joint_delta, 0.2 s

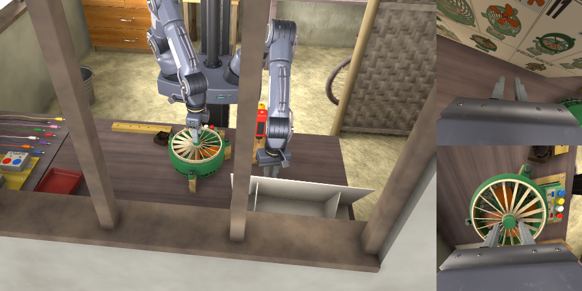R joints -35 51 -13 88 -10 51 128, 480 0 166, 0 0 -100, -100 10 0, 41. L joints 0 55 -16 72 -9 51 12, 583 279 92, 0 0 -100, 26 -97 0, 20. Torso joints 581. Base. Camera 1511 174 1085, -73 -7 -68, -10 99 1

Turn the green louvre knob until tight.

R487466498485503551498500 L500500500500500500500529 B500500500
